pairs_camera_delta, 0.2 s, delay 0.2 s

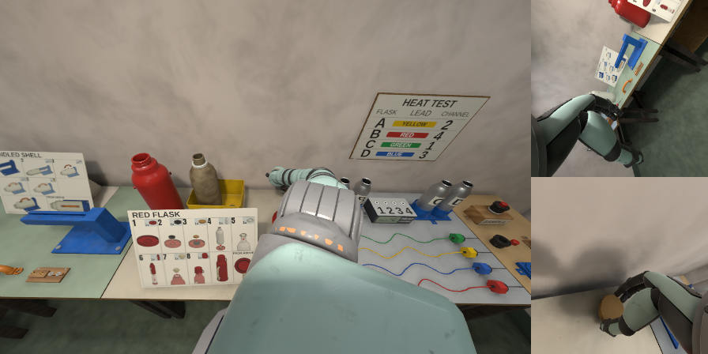R 125 83 973, -3 73 68, 83 -37 43, 41, tips 13 12 105, 18 65 105, 3 65 106. L -702 472 -25, -45 72 53, 25 67 -70, 64, tips 13 -1 104, 18 -78 105, 3 -78 105. Base. Head -68 42. Camera 750, 3 -73 -68

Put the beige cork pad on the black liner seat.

R: position x=+2 y=+5 z=-30 rotation rx=+0.6 ry=-11.2 rz=-10.6 grip=-15 thumb thumb_x=+0 thumb_y=+4 thumb_z=+0 index index_x=+0 index_y=-3 index_z=+0 middle middle_x=+0 middle_y=-2 middle_z=-1 | L: position x=+0 y=+0 z=+0 grip=-1 thumb thumb_x=+0 thumb_y=+0 thumb_z=+0 index index_x=+0 index_y=+0 index_z=+0 middle middle_x=+0 middle_y=+0 middle_z=+0 | base forward=+0 left=+0 turn_left=+0.0 | head pan=+0.1 tilt=+0.0
